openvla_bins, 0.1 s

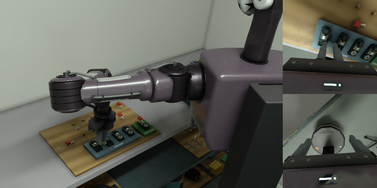R 293 142 1413, -8 84 53, 99 -1 17, 110. L -159 185 1237, -9 84 53, 57 -40 72, 18. Base. Camera 888, 8 -84 -53

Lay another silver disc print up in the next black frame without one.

128 128 128 128 128 128 255 132 126 133 127 139 135 37 128 128 128
